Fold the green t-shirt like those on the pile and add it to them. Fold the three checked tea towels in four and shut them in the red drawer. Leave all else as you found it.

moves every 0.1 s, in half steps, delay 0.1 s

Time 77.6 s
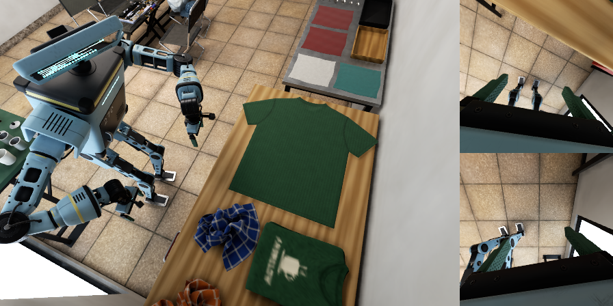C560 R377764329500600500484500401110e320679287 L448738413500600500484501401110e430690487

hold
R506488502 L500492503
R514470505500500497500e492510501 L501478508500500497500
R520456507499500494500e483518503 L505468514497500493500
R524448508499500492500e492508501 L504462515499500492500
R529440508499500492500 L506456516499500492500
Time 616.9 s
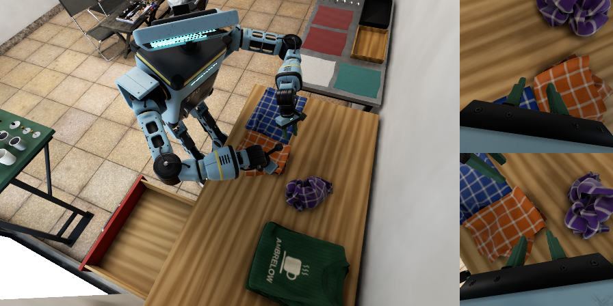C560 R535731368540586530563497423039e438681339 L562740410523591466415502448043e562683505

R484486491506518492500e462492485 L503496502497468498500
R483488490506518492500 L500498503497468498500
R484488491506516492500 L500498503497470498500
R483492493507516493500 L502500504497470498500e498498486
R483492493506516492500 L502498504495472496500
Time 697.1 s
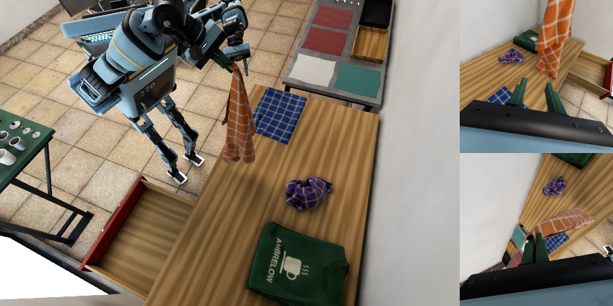C560 R496614386565576502430560461002e398617387 L503678449517550415402514489037e492666572

hold
hold
hold
hold
hold
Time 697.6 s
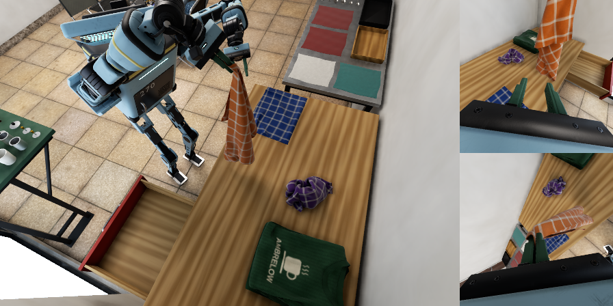C560 R496614386565576502431560461002e398617387 L503678449517550415402514489037e492666572

hold
hold
hold
hold
hold
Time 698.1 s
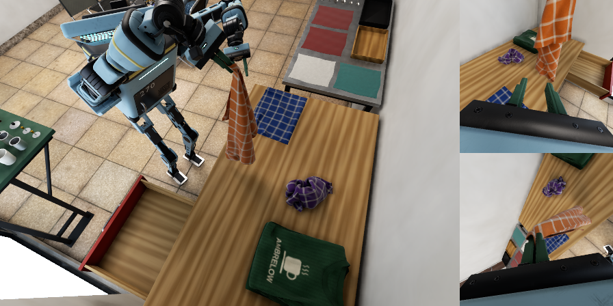C560 R496614386565576502431560461002e398617387 L503678449517550415402514489037e492666572

hold
hold
hold
hold
hold
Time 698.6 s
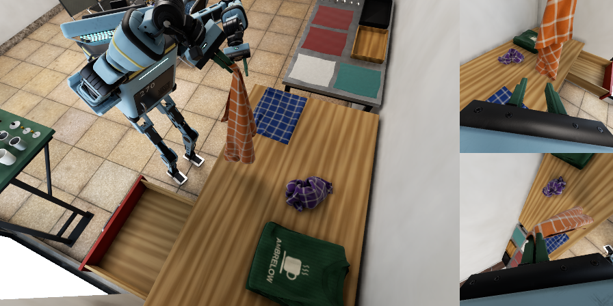C560 R496614386565576502431560461002e398617387 L503678449517550415402514489037e492666572

hold
hold
hold
R500500500507508500500
R500500500514516501500
R500500500517522500500
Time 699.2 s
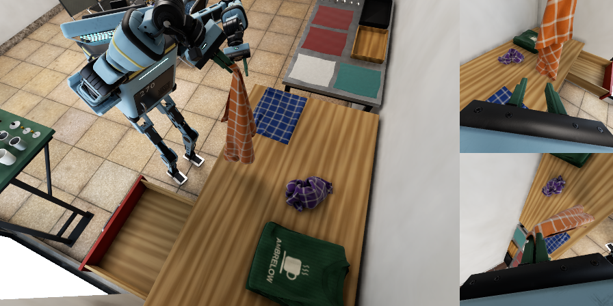C560 R496614386565576503429562466002e398617387 L503678449517550415402514489037e492666572

R500500500520524500500
R498498499522526501500
R498500499524528500500e498492503
R500500500526530502500
R500498500527532500500
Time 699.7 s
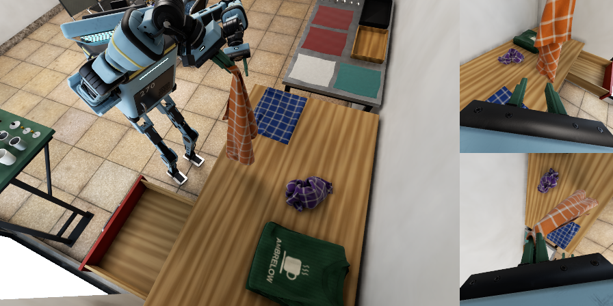C560 R496614386565576502424565498002e398617387 L503679449517550415402514489037e493666572

R499498502527534500500
R500500500527534500500
R500500500529534501500
R500500500529534501500
R500500500527532500500
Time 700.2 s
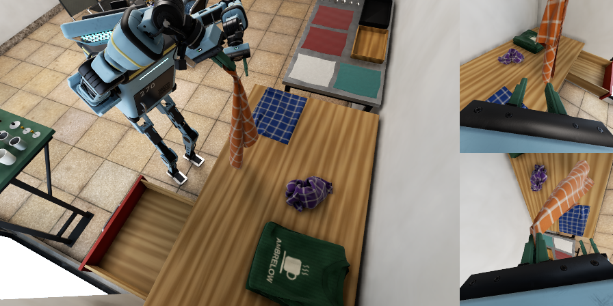C560 R496614386565576502429559539002e397616387 L503678449517550415402514489037e493666572

R500500500527532500500
R500500500526530502500
R500500500524528500500
R500500500522528501500
R500500497522526501500
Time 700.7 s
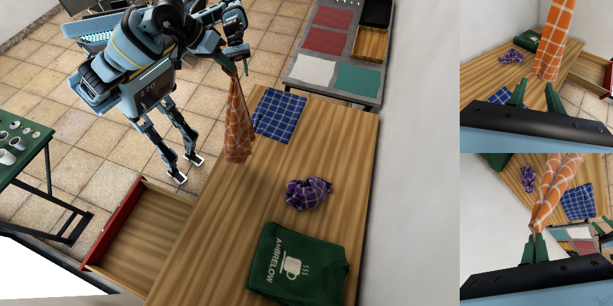C560 R496614386565576502445545570002e397616387 L503678449517550415402514489037e493666572

R500500500519522501500e496494505
R500500500514518501500
R499498502508510499500
R500500500
hold
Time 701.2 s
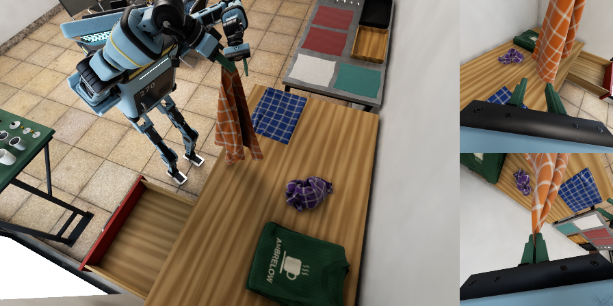C560 R496614386565576502457534584002e396615387 L503678449517550415402514489037e492666572

hold
hold
hold
hold
R500500500502502501500
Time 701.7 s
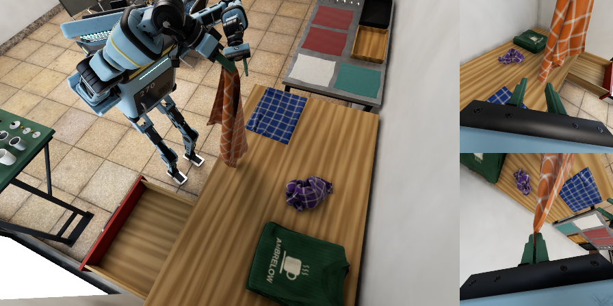C560 R496614386565576502457535583002e396615387 L503678449517550415402514489037e492666572

hold
R500500500500500500500
hold
hold
hold
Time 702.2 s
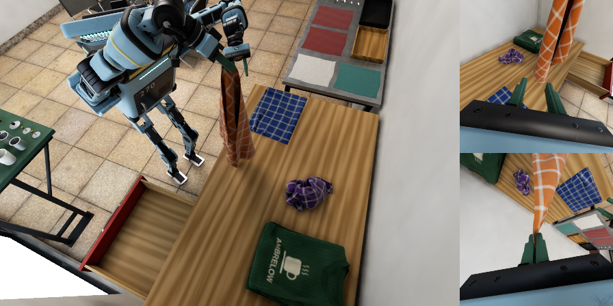C560 R496614386565576502457534584002e397615388 L503678449517550415402514489037e492666572

hold
hold
hold
hold
hold
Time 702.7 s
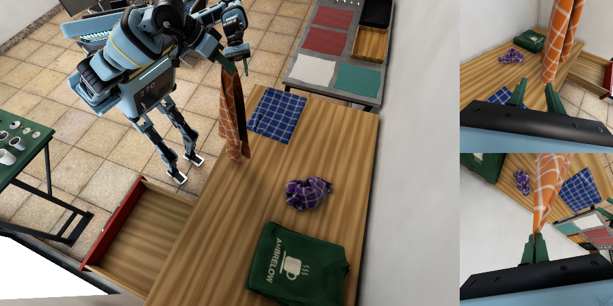C560 R496614386565576502457534584002e397615388 L503678449517550415402514489037e492666572

hold
hold
hold
hold
hold
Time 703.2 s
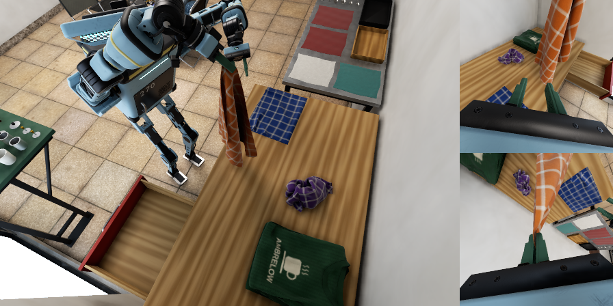C560 R496614386565576502457534584002e397615388 L503678449517550415402514489037e492666572

hold
hold
hold
hold
hold
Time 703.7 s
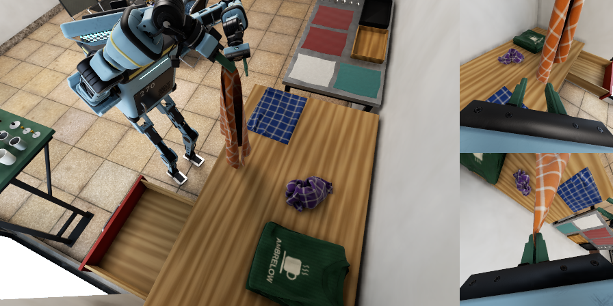C560 R496614386565576502457534584002e397615388 L503678449517550415402514489037e492666572

hold
hold
hold
hold
hold
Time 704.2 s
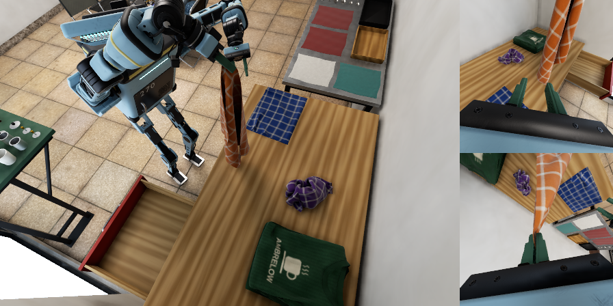C560 R496614386565576502457534584002e397615388 L503678449517550415402514489037e492666572

hold
hold
hold
hold
hold
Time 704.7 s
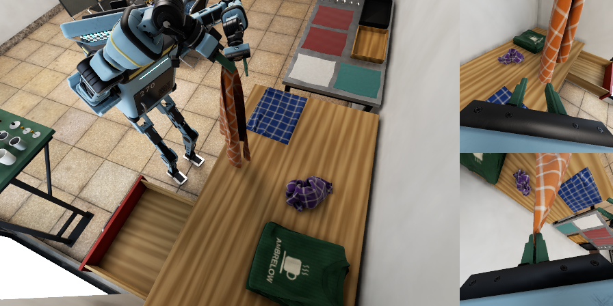C560 R496614386565576502457534584002e397615388 L503678449517550415402514489037e492666572

hold
hold
hold
hold
hold
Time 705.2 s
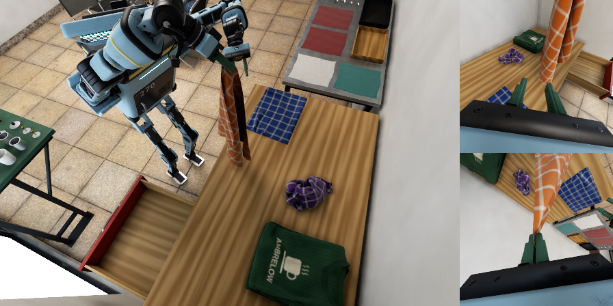C560 R496614386565576502457534584002e397615388 L503678449517550415402514489037e492666572

hold
hold
hold
hold
hold
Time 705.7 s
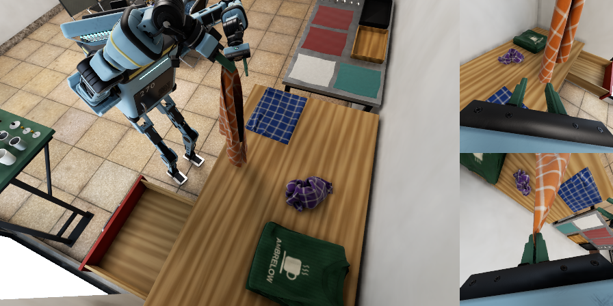C560 R496614386565576502457534584002e397615388 L503678449517550415402514489037e492666572

hold
hold
hold
hold
hold
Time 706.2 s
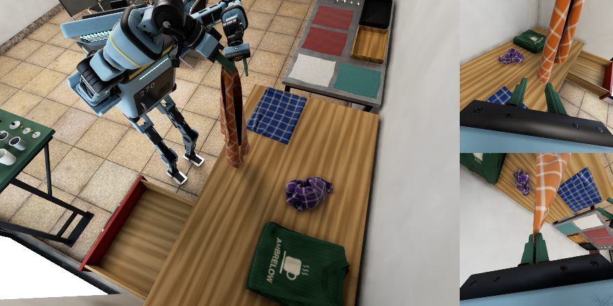C560 R496614386565576502457534584002e397615388 L503678449517550415402514489037e492666572

hold
hold
hold
hold
hold
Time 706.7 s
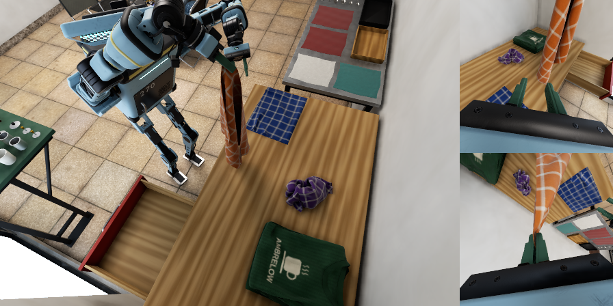C560 R496614386565576502457534584002e397615388 L503678449517550415402514489037e492666572

hold
hold
R497500500 B501500500
R495500504 B503500500
R491500506 B505500500
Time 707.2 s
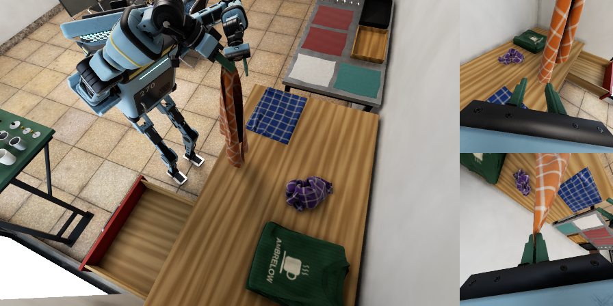C560 R496614386565576502457534584002e396615387 L503678449517550415402514489037e493666572

R490500507 B507500500
R487500511 B509500500
R483500513 B511500500
R479500515 B513500500
R479500515 B514500500
